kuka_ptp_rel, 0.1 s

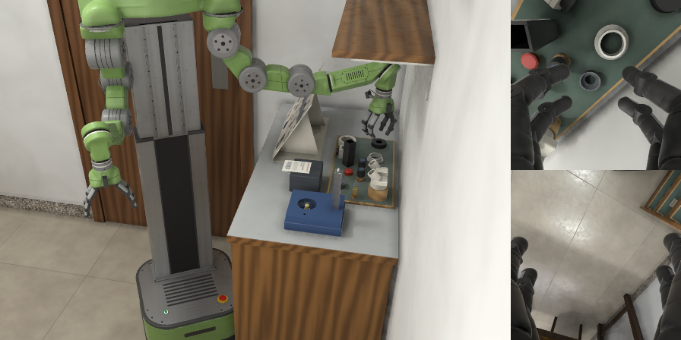R joints 14 -39 70 86 110 159 6, 372 -268 124, 0 0 -100, 0 100 0, 126, tips 18 -74 147, 18 74 147, -18 74 147, -18 -74 147. L joints 72 36 34 34 130 134 -21, 253 740 154, -1 -2 -100, -18 98 -2, 50, tips 18 33 146, 18 -33 147, -18 -33 147, -18 33 147. Torso joints 840. Base. Camera 1848 -235 1155, -80 25 -54, 30 95 -1

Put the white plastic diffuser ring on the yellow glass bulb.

R: PTP_REL {A1 0.03, A2 0.05, A3 -0.03, A4 -0.04, A5 0.02, A6 -0.02, A7 -0.02}
L: PTP_REL {A1 0.85, A2 1.80, A3 -3.98, A4 -0.76, A5 2.80, A6 -4.64, A7 0.61}
L: GRIP(49.7)
